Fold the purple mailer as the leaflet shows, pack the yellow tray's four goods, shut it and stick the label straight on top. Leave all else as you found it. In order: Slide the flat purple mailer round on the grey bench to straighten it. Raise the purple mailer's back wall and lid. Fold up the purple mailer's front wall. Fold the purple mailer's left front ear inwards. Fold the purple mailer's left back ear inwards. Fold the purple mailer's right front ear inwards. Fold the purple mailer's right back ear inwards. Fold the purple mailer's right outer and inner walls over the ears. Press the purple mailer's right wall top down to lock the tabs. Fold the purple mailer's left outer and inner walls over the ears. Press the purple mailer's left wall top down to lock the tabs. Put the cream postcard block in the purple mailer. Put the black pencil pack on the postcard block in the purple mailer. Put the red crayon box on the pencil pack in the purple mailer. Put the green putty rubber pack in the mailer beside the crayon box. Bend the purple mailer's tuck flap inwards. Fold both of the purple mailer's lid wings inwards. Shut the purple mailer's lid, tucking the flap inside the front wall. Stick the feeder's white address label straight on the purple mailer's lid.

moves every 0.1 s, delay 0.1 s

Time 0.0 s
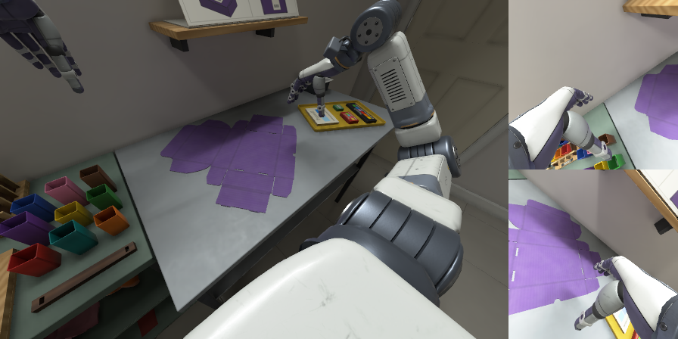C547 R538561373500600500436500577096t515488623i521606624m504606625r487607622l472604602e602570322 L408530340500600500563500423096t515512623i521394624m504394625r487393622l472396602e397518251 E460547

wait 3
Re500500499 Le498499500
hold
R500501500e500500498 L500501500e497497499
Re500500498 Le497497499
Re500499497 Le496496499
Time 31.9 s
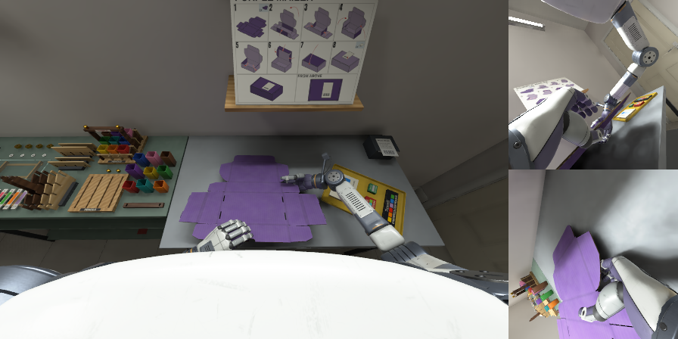C558 R529667343400500500500590543070t515505625i521590626m504589625r488590622l472592608e596621254 L491643275572557540450582472034t515478624i521430625m504429625r488428622l472426609e383603207 E500557

R502500497510495502500 L500539490t500499500
R502500497510495502500 L500544489
R502500497510494501500i500499500 L500546490
R502501497510494501500 L500546493
R502501497510495502500 L500546495
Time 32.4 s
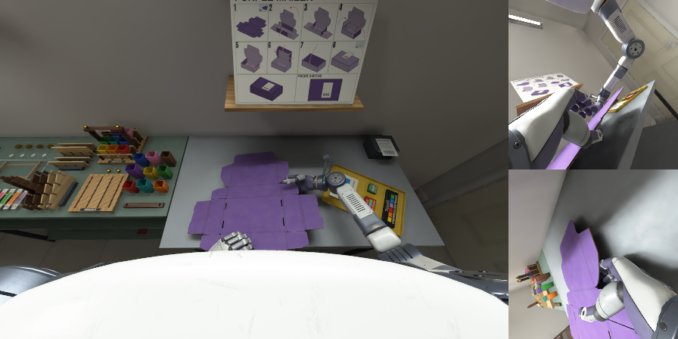C558 R530667341401498490493582557070t515505625i521590625m504589625r488590622l472592608e594623253 L491664270572557540450582472033t515477624i521430625m504429625r488428622l472426609e390609206 E500557

R502501496510495502500 L500543496
R502500497510495502500 L500537497
R501500497509494502500 L500531499
R501499497509495502500 L500527499
R501499498507496501500i500499500 L500519493
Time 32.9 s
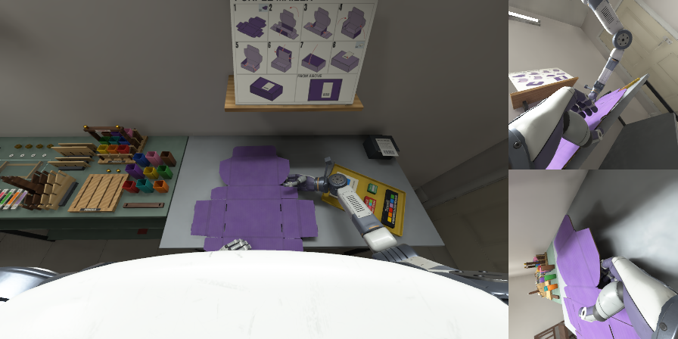C558 R531667339402497480484570569070t515505625i521590625m504589625r488590622l472592608e591624253 L491683268572557540450582472033t515477624i521430625m504429625r488428622l472426609e400618208 E500557

L500510480
L501494474
L504477477
L507469488502500503500
L508470499505499508500
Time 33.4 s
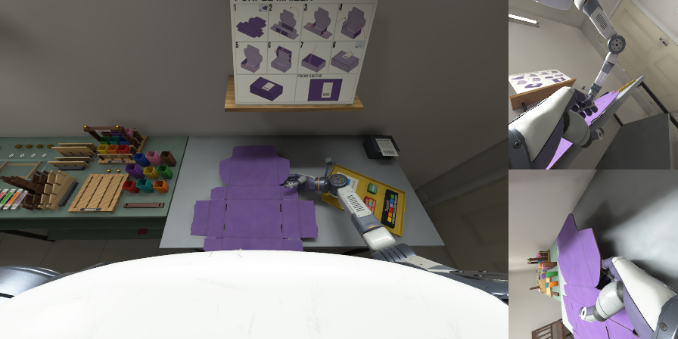C558 R531667338403497477481567572070t515505625i521589625m504589625r488590622l472592608e591624254 L492681259571557540450582472033t515477624i521430625m504429625r488428622l472426609e401616204 E500557

L507479508507499512500
L505488511509499514500
Ri501499500 L504494512510499516500
L504496511510499516500
L504496512510499516500
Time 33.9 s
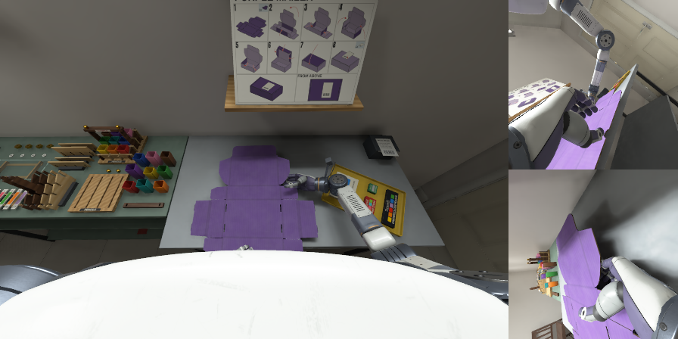C558 R531667338403497477481567572070t515505625i521589625m504589625r488590622l472592608e591624254 L495674264556566550432571482033t515477624i521430625m504429625r488428622l472426609e397611198 E500557

L504496512510499516500
Ri500499500 L504496512510499516500
L504496512510499516500
L504497512509499516500
L505497511509499515500
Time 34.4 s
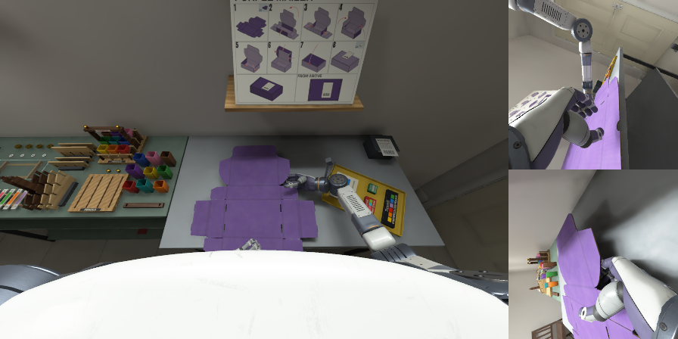C558 R531667338403497477482567572069t515505625i521589625m504589625r488590622l472592608e591624254 L496672271535569564414550492033t515477624i521430625m504429625r488428622l472426609e400611196 E500557

L505497512510499516500
Ri499500500 L504497512510499516500
L503496512510499516500
L504497512510499516500
L505498513510499515500
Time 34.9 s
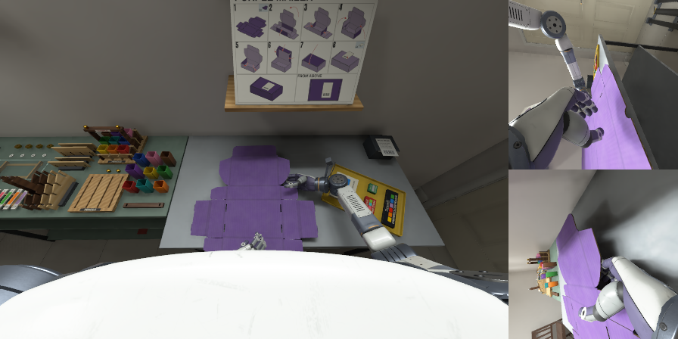C558 R531667338403497477482567572070t515505625i521589625m504589625r488590622l472592608e591624254 L497670277516565575404527497033t515477624i521430625m504429625r488428622l472426609e405614195 E500557

L507499516510499515500
Ri501500500 L512502520508499513500
L518507525504500508500
L519513526502500504500
L514518521
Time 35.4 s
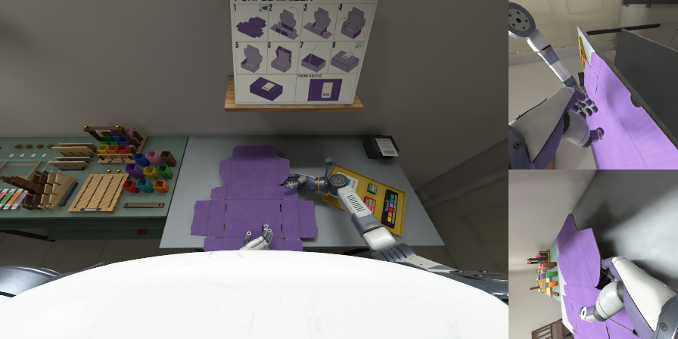C558 R531667338403497477482567572070t515505625i521590625m504589625r488590622l472592608e591624254 L503671288500554584400504498033t515477624i521430625m504429625r488428622l472426609e414621199 E500557

L509522511
Ri500499500 L504525504
L501525500
L499525499
Ri501497500 L498523499i501498500
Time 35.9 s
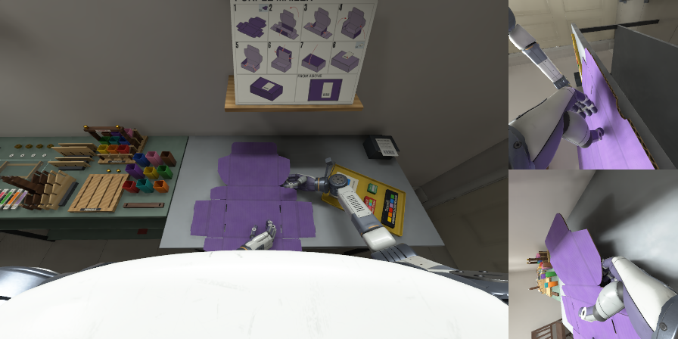C558 R531667338403498477482567572071t515505625i520592625m504589625r488590622l472592608e591624254 L507682293501553585400504498032t515477624i519432625m504429625r488428622l472426609e424626203 E500557

Li502496501
Ri501494501
Ri501494501 Lt503501501i505495502
Ri501494501 L497513499i505494502
R500499501501499500500i502493500 Lt504501501i506494503
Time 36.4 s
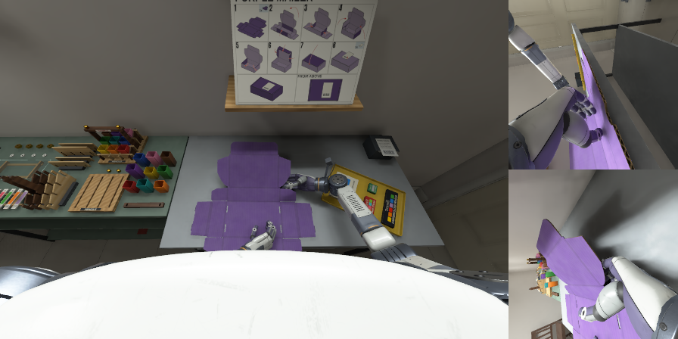C558 R531667338403498478482567572071t515505625i520592625m504590625r488590622l472592608e591624254 L507684293502552585400506498031t513477624i517432624m504429625r488428622l472426609e428625201 E500557

R500495499505494500500 Lt504501500i507493502
R499491496509489499500 Lt505501500i507492502
R499489494511486499500i501495501 Li507491502
R498489491511485499500e507494508 Li508491502
R497490489511485498500 Li508490502
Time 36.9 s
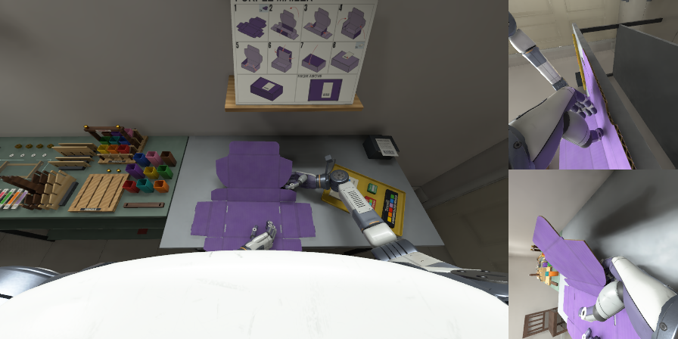C558 R531664336407503463471558576070t515505625i522590625m504590625r488590622l472592608e592623257 L507683293502552585400506498032t514477624i518433624m504429625r488428622l472426609e428625201 E500557

R497491489512485498500 Lt504501500
R498493490512485497500i499495500 Lt504501500i509489503
R499495491511486496500
R500496491511486495500 Li510488503
R501497491512486495500 Li510487502
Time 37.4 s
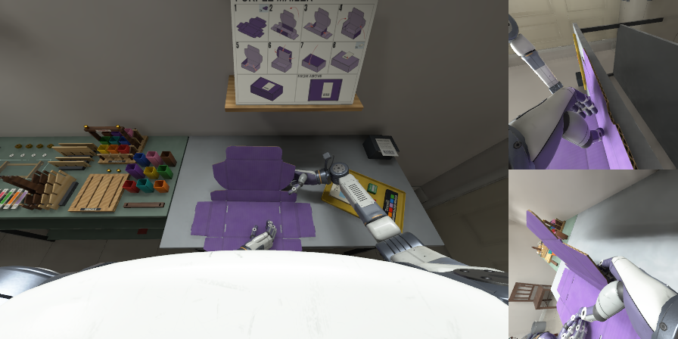C558 R531660330419516444456545578069t515505625i522588625m504590625r488590622l472592608e595621260 L507683293502552586400507498032t515477624i520433625m504429625r488428622l472426609e428625201 E500557

R502498492512486495500 Li510487502
R501498492511486495500i499497500 Li510486502
R501499492511486495500i499498500 Li510485502
R501500491511486495500
R501500491512486495500 Lt501500501i511484502
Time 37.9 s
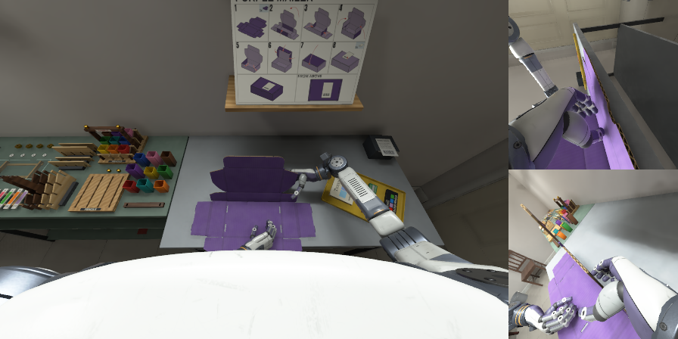C557 R532659324438539431439532573069t515505625i521588625m504590625r488590622l472592608e597618263 L507683294502552586400507498032t516477624i521432625m504429625r488428622l472426609e428625201 E500557

R500500492512486495500
R500501492511486495500i500498501 Li511483502
R500502493511486495500 Li511483501
R500503492510485496500 Lt500501500i511482502
R500504492509484496500i500498500 Li511482502
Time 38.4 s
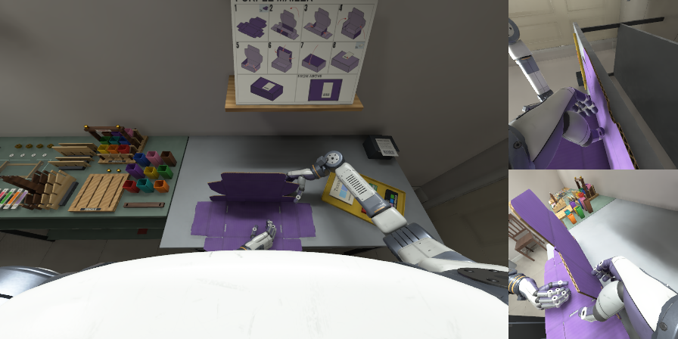C557 R532660320460558429425524562069t515505625i521588626m504590625r488590622l472592608e599616265 L507683294502552586400507498032t516477625i521432625m504429625r488428622l472426609e428625201 E500557

R500506492508483497500i500499500 Li511482502
R499508493507483498500 Lt500500499i511481501
R498510495506483498500i500499500 Lt499500499
R498512495507482498500 Li511481501
R497515496508483499500 Lt499500500i511481502
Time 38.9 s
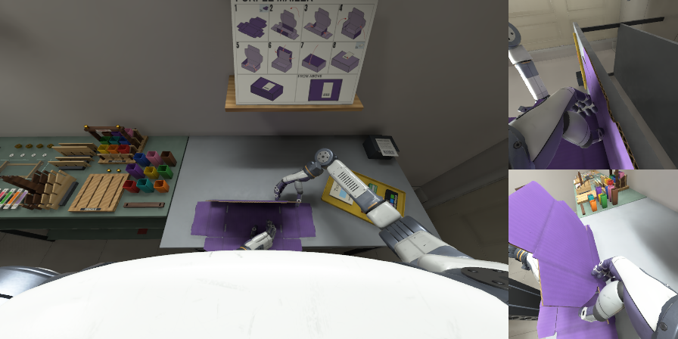C557 R532664316485570430411521540069t515505625i521588626m504590625r488590622l472592608e598616269 L507683294502552586400507498033t516477624i521431625m504429625r488428622l472426609e428625201 E500557

R497518495510484500500i500500499 Li511480502
R497519495511486502500
R497518495511488502500
R498512497507493501500i500501500
R501504501502499500500i500502501 Li511480502
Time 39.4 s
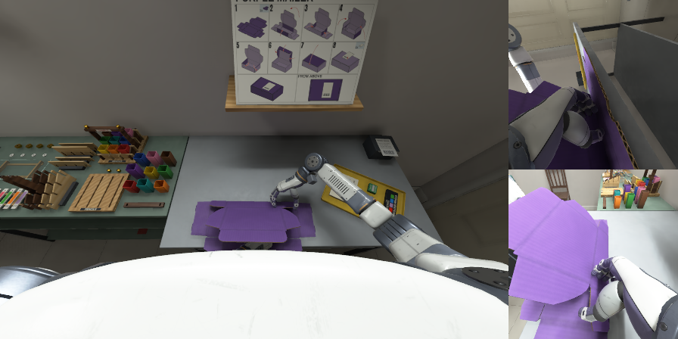C557 R531672313500582442403514519069t515505625i521587625m504590625r488590622l472592608e595617271 L507683294502552586400507498033t515477624i521430625m504429625r488428622l472426609e428625201 E500557

R504496503494505499500
R505489506489511498500i500504500 Li511479501
R505484508488515498500 Li511479501
R506484508489516499500i500501500
R506486508490517501500 Li511478501
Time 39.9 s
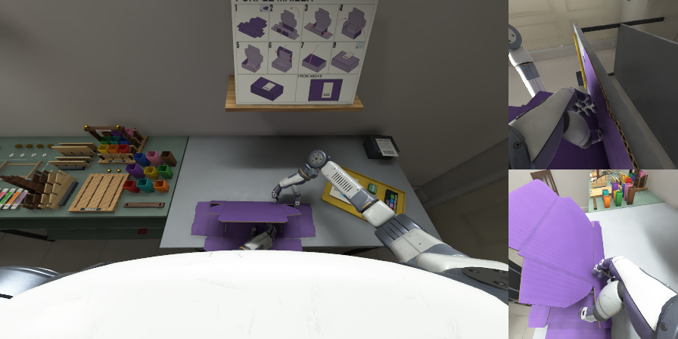C557 R532667315492574433407519532071t515505625i521591625m504590625r488590622l472592608e596616270 L507683294502552586400507498033t515477624i521430625m504429625r488428622l472426609e428625201 E500557

R505489508491517502500
R505491509491518502500i500498500
R504493510491518502500
R503496510490516503500i501497500
R502499511489515504500 Li511478501
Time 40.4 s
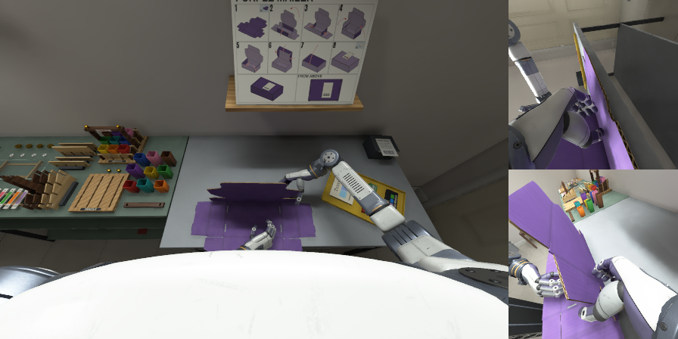C557 R533661318468562429421523556070t515505625i521590625m504590625r488590622l472592608e599616266 L507683294502552586400507498033t515477624i521430625m504429625r488428622l472426609e428625201 E500557

R502501512488516505500 Li511477501
R502502513488515505500
R503503517488515505500
R504505521488514505500
R509508524489514505500i499500500
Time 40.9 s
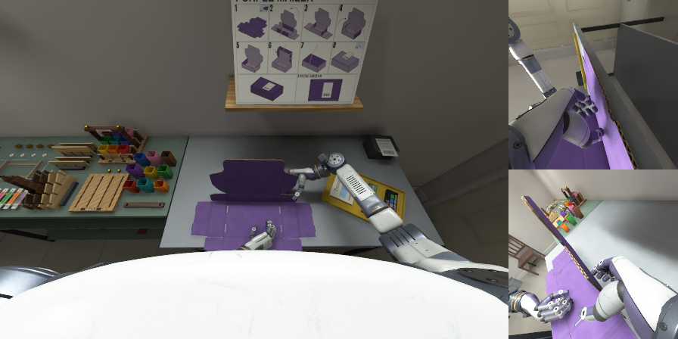C557 R532660325444543430436531570070t515505625i522589625m504590625r488590622l472592608e597618265 L507683294502552586400507498033t515477624i521430625m504429625r488428622l472426609e428625201 E500557

R514509525490512505500 Li512477501
R521508519493507503500
R524506512
R518504506
hold
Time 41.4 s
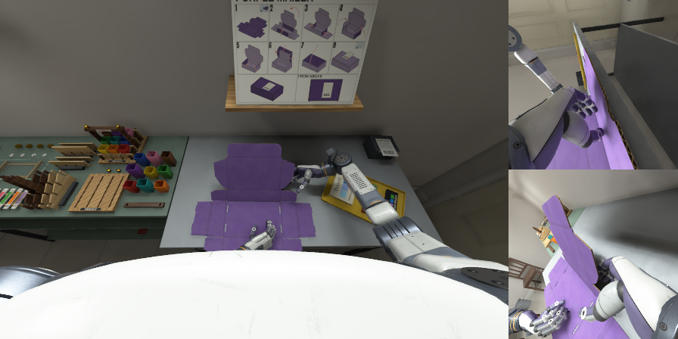C557 R540663333432531434444536574070t515505625i521589625m504590625r488590622l472592608e594617270 L507683294502552586400507498033t515477624i521430625m504429625r488428622l472426609e428625201 E500557

Li512476501
hold
hold
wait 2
R503503503
R504504504 L500517498i512476500
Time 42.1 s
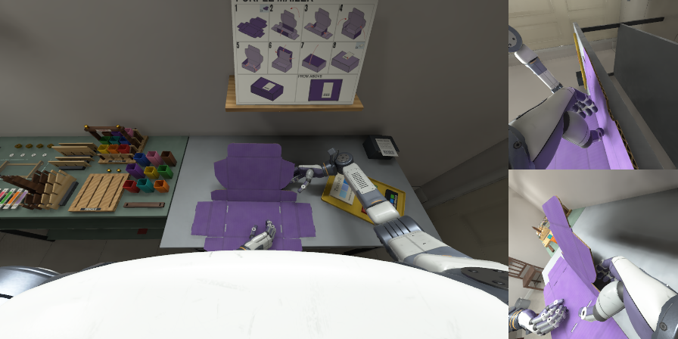C557 R541662333432532434444536574070t515505625i521589625m504590625r488590622l472592608e595617270 L507683294502552586400507498034t515477624i521429626m504429625r488428622l472426609e428625201 E500557

hold
hold
hold
R511503502505496498500t500507500i500491500m500492500r500492500l500489501 L499510496
R521505502510492496500t500511500i500488500m500488500r500488500l500485501 L497503494496500504500
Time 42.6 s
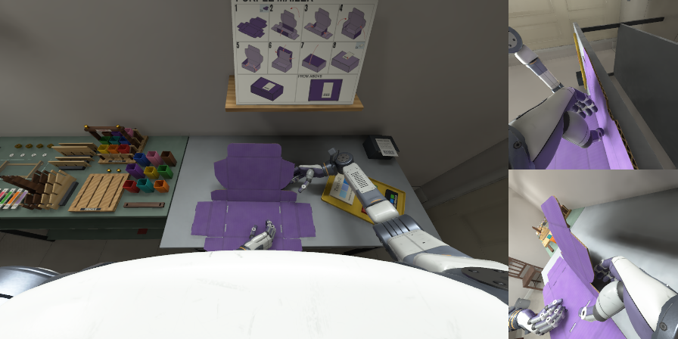C557 R541663334432532434444536574070t515505625i521589625m504590625r488590622l472592608e595617271 L507683294502552586400507498034t515477624i521429625m504429625r488428622l472426609e428625201 E500557

R527505502513490494500t500510500i500488500m500488500r500488500l500487500 L497495492i512479500
R527505500514489494500t500510500i500489500m500488500r500488500l500496500 L496488491497501502500i509487499
R522502497515489494500t500509500i500495500m500495500r500495500l500496500 L494485490496501498500i506498499
R516501494515490493500t500503500i500496500m500495500r500496500e515493493 L491486490495500494500i495512500
R508499491516491493500t500504500r500498500e517494486 L490492490494499492500i491519500
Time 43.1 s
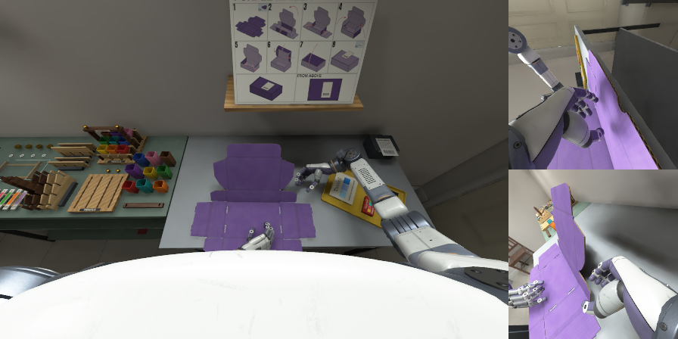C558 R553666333448552433434526571039t515519625i521572625m504573625r488573622l472576609e598613271 L503678289502556583400506498044t515477624i532408626m504429625r488428622l472426609e418623202 E500557

R503498489516492493500t500506499i500495500m500497500 L492496490494499491500i491517500
R500496488516493494500t500501500i501500500m501500500 L493499491494499490500i494510499
R499496488516493494500t500500499m501500500 L493500491494499490500
R498496488516493493500t500499500i500502500m500501500 L492500492493500490500
R498496487515492493500m499500500 L492500492493500491500
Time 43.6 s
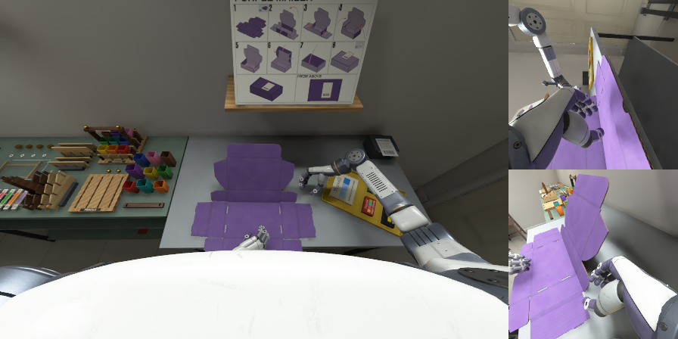C558 R556665328465576445427514567033t515523624i521570625m505571625r488571622l472574609e607611262 L500676284511564576403523495034t515477624i521429625m504429625r488428622l472426609e411620200 E500557

R498496487515492493500 L491500492494499491500
R499496487516493494500 L492500491494499490500
R499496487516493494500 L493501491494499490500
R499496486516493494500 L493501491493499490500
R498496487516492493500 L492500491493499491500
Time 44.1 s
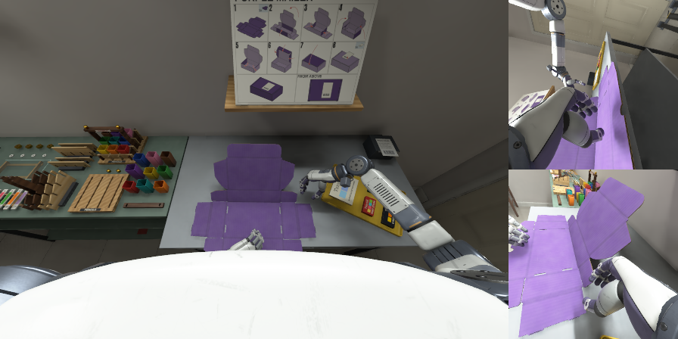C558 R556664322482592466420506559033t515523624i521571625m504571625r488571622l472574609e614608251 L496676280522569569408538490034t515477624i521429625m504429625r488428622l472426609e405616199 E500557

R498497487516492493500 L492500492494499491500
R498498486516492493500 L493500492494499490500
R497498485516493494500 L493501491494499490500
R493499484515493494500 L492501491494500491500
R487501482515493494500 L492500491493500491500
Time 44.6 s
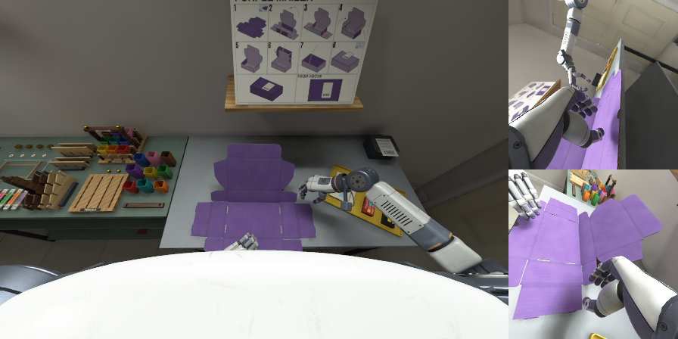C558 R555662316497600493412500548033t515523624i521571625m504571625r488571622l472574609e620604241 L493676275533572561416552483034t515477624i521429625m504429625r488428622l472426609e401613198 E500557

R475504481513494494500 L492500492493499490500
R465507480510495496500 L492501492493499490500
R458510481506497498500 L492501491494499490500
R455512484 L492501491494499491500
R454514488 L493501491494499491500e497496497
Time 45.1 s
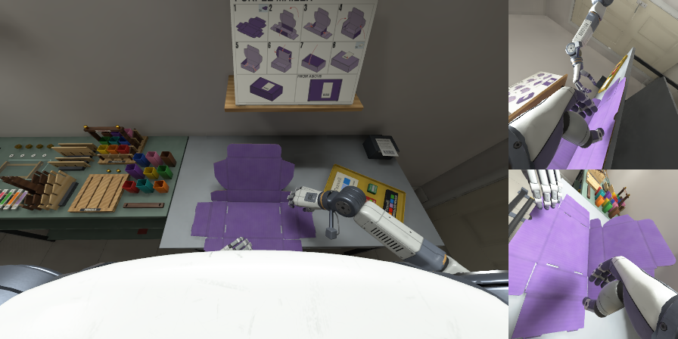C558 R541665307505599514408499539033t515523624i521571625m504571625r488571622l472574609e616608233 L489676270545572552427564476034t515477624i521429625m504429625r488428622l472426609e396610198 E500557

R453516492 L493501492493499490500e497497498
R453517497 L492501492493499490500
R456517502 L492501492494500491500
R463515504 L493501492494500491500
R473512504 L494501493495499492500
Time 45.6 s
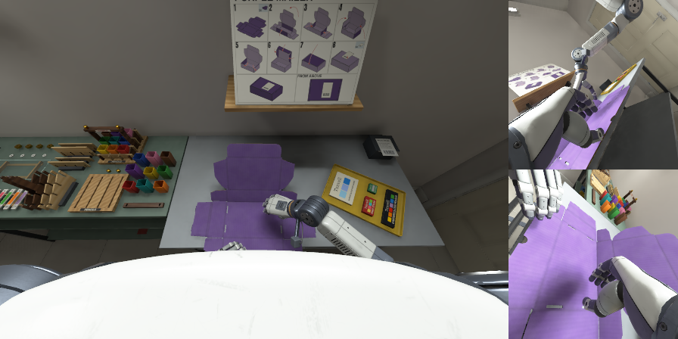C558 R517672304505599514408499539033t515523624i521571625m504571625r488571622l472574609e596624233 L485676265557569545439572467034t515477624i521429625m504429625r488428622l472426609e394608198 E500557

R486506503 L497500496497499495500
R496502501
hold
hold
L500500500
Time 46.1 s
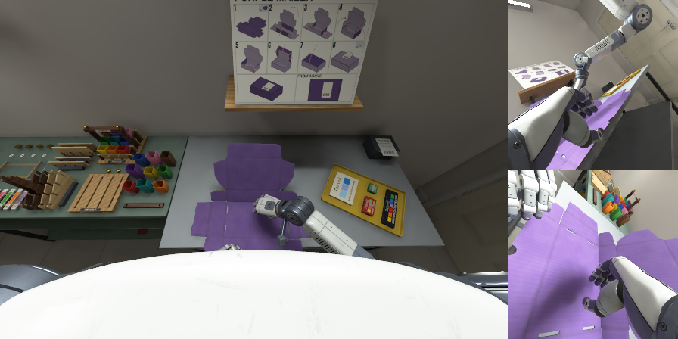C558 R510676306505599514408499539033t515523624i521571625m504571625r488571622l472574609e589627235 L484676263562567542445575462034t515477624i521429625m504429625r488428622l472426609e394608198 E500557

hold
R500500499
R499499498 L500500499
hold
R499499499
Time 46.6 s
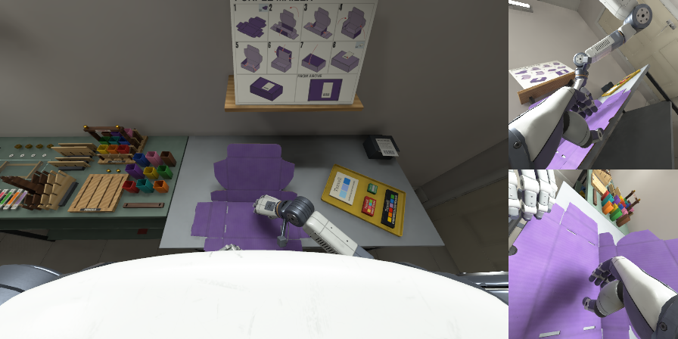C558 R510675305505599514408499539033t515523624i521571625m504571625r488571622l472574609e590627235 L484676263562567542445574462034t515477624i521429625m504429625r488428622l472426609e394608198 E500557

hold
hold
hold
R500508500 L503510502
R501516500 L506519505
R501520500e495502495 L507521511500501500500
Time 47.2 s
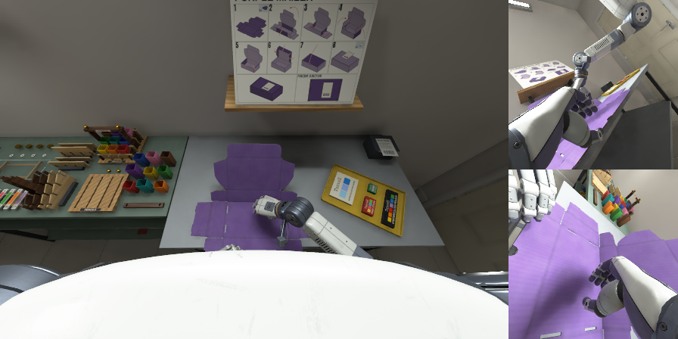C558 R510677305505599514408499539033t515523624i521571625m504571625r488571622l472574609e589627235 L485679263562567542445575463034t515477624i521429625m504429625r488428622l472426609e394609198 E500557

R501518500e495502496 L505518516
R500516500 L503510520
R500514500 L501503520499499501500
R501514499 L501495513496496505500
L501489508492492509500
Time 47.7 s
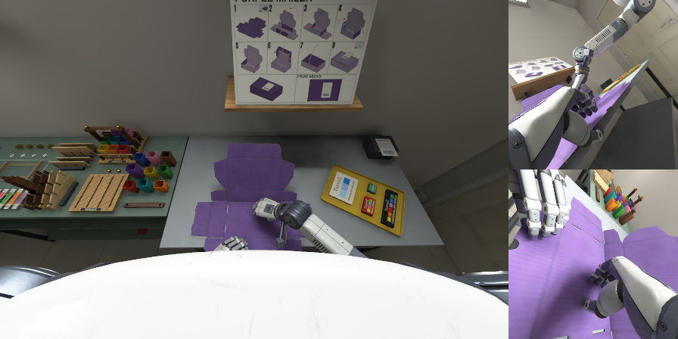C557 R510683306505599514408498540033t514522624i520569625m504571625r488571622l472574609e588628234 L487685272561568541444574462034t515478624i521429625m504429625r488428622l472426609e398616206 E500557

Ri501503501 L501485506490490511500
Rt501503500i501501501m500499500 L501486507490490512500
Rt501508499i501499500m500498499 L501486508490491512500t498496500
Rt502512498i500496499m501497499 L500486510490491512500
L499486512489491512500t497493499
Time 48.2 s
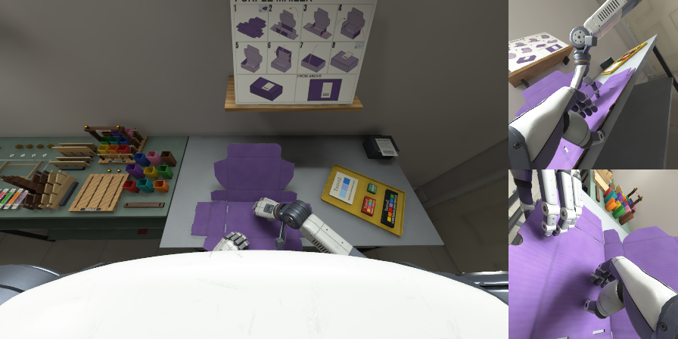C557 R509682306505599514408499540033t514521624i520568625m504570625r488571622l472574609e587628234 L486680274541583537440555443038t517482625i521429625m504429625r488428622l472426609e399611197 E500557

L499485515488491511500t497492499
Ri501496500 L498485520488491511500t497492499
L497486524488491510500t497492499
Rt502509499 L497489528490492508500t497492498
R503513499499500499500t502504499i501499500 L497492531493493506500
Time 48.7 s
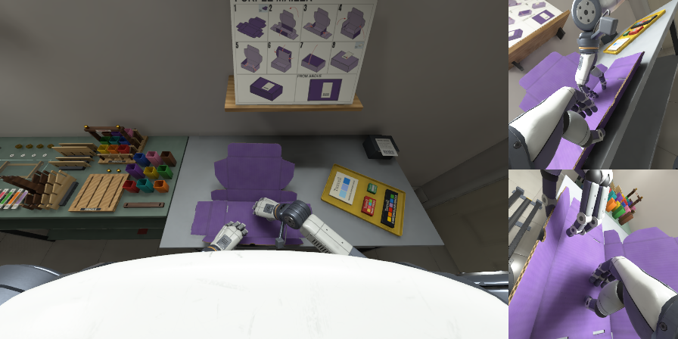C557 R509683306504599515408498540025t514528623i520568624m505568624r488571622l472574609e587628234 L484673282517596522443528423035t516479625i521429625m504429625r488428622l472426609e406614194 E500557

Rt501501500m500501500 L498498530496495504500t496492498
Rt501499501i501500501 L499503528498496502500
R503513497t501498501m500502501 L500507524499497501500
Rt501497501i501501501 L500508521500498500500t495493499
Rt501496501 L499507514500499500500
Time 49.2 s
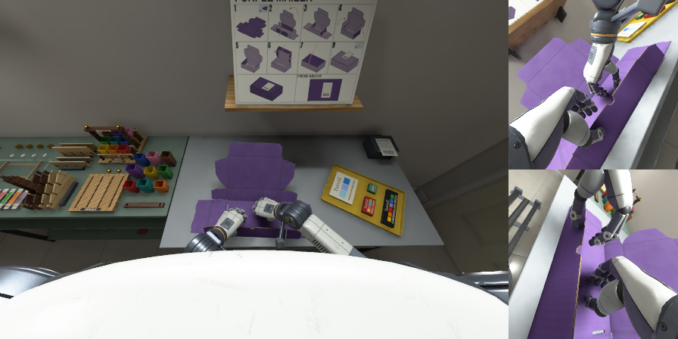C557 R509683306503599515409497540025t514528623i520568625m505569625r488571622l472574609e587628234 L484673294511598517449521417033t516477624i521429625m504429625r488428622l472426609e413622203 E500557

L499504506
L499498493501502500500
L500494481502504500500t495494498
Rt501495502 L501497469503506499500
Ri501502501 L500503464504507497500t498497499
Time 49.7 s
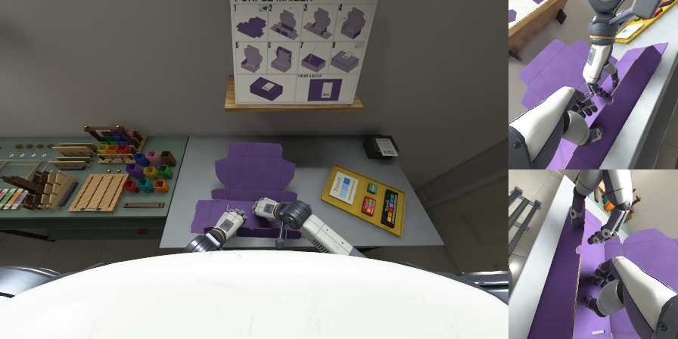C558 R509683306503599515408497540026t515528623i520568624m505570625r488571622l472574609e588628234 L484671290512598518447522418030t513474624i521429625m504429625r488428622l472426609e412621202 E500557

L492508467504506496500t499499500
L481511477502503495500t501502501
L468509490497499497500t503505501
L459506501493495500500
L455504507490492503500
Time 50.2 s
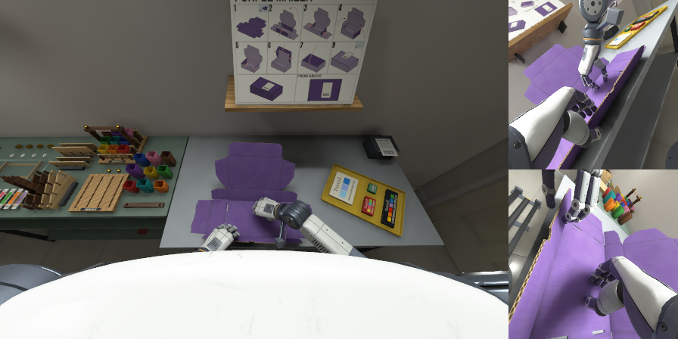C557 R509683306504599515409497540025t515529623i520568625m505570625r488571622l472574609e587628234 L475675279518596520445527421031t513475624i521429625m504429625r488428622l472426609e400610193 E500557

L457504507489492503500t501502500
L465503506490493503500
L474502505492494502500
L486501504
L495501502
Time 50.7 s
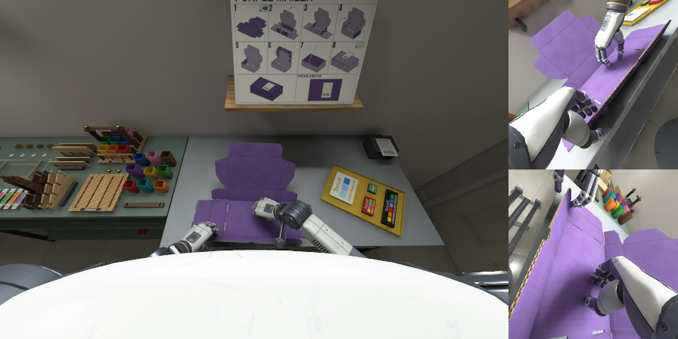C558 R509683306504599515409498540025t515529623i520568625m505570625r488571622l472574609e587628234 L456676280513599506454511412034t515477624i521429625m504429625r488428622l472426609e389603198 E500557

hold
hold
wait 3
L501501502
hold
hold
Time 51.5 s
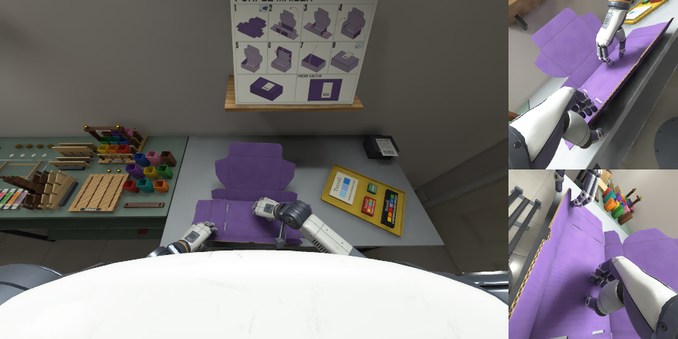C558 R509683306504599515409498540025t515529623i520568625m505570625r488571622l472574609e587628234 L456677281513599506455511412034t515477624i521429625m504429625r488428622l472426609e388603198 E500557

hold
L499501512502503501500
L500501524505507501500
L505495532503511501500
L512488533499513502500
L521485529497514503500
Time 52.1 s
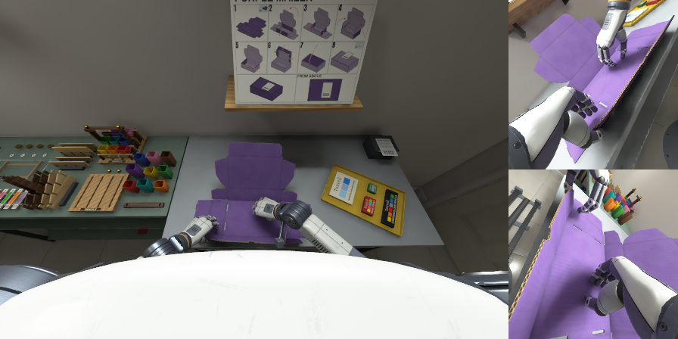C557 R509683306504599515409498540025t515529623i520568625m505570625r488571622l472574609e587628234 L457676288512599509447514416034t515478624i521429625m504429625r488428622l472426609e384605208 E500557

L530487522497514503500t500498500
L537492512496513503500
L540497502496512504500t501497500
L537504493496509504500
L532508487496507504500t501497500
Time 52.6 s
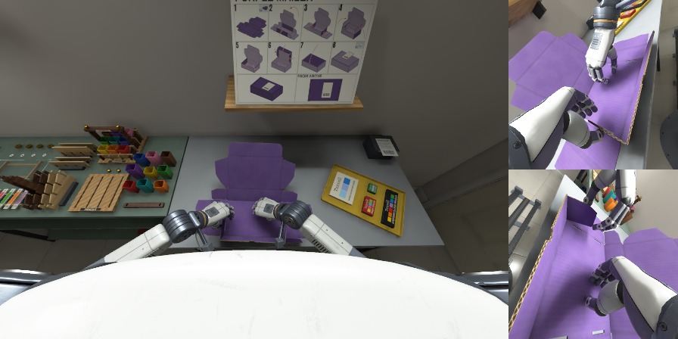C558 R509683306504599515409498540026t515528623i520568625m505570625r488571622l472574609e587628234 L470671297508600501429506430035t514479624i521429625m504429625r488428622l472426609e386613230 E500557

L524509485497506504500
L515508487498504503500t501498500
L506505493499502501500
L499500498
L489489506501497498500
